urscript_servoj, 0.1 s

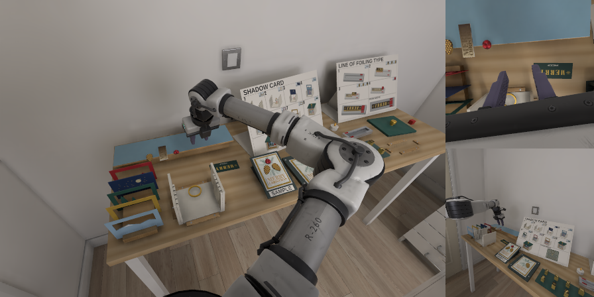R joints 71 97 -86 102 -93 73 28, 797 -161 164, 37 2 -93, 9 -100 1, 40. Torso joints 648. Camera 247 -31 626, 69 -28 -67, -37 -93 0
servoj([1.2356, 1.6949, -1.5083, 1.7812, -1.6155, 1.2751, 0.4878])
rq_move(162)
set_torso([0.648])

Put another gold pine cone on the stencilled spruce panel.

servoj([1.1245, 1.7052, -1.5316, 1.7700, -1.6522, 1.2720, 0.6348])
